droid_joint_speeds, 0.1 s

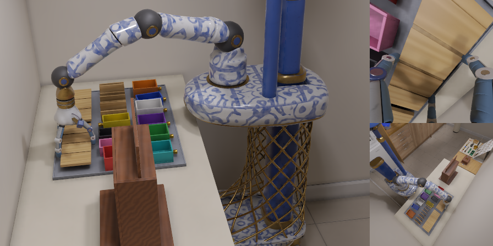R joints -25 64 -15 59 16 57 8, 647 183 840, 2 0 -100, 100 2 2, 131, tips 0 -75 146, 62 37 147, -63 37 147. Torso joints 558. Base. Camera 430 1881 1871, -9 -86 -50, -99 12 -3

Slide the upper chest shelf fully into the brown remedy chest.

[0.00, 0.01, 0.00, -0.01, 0.00, 0.01, 0.00, 0.12, 0.000, 0.059, 0.014, -0.060, -0.041, 0.015, 0.060, -0.041, 0.015, 0.000, 0.000, 0.000, 0.00]
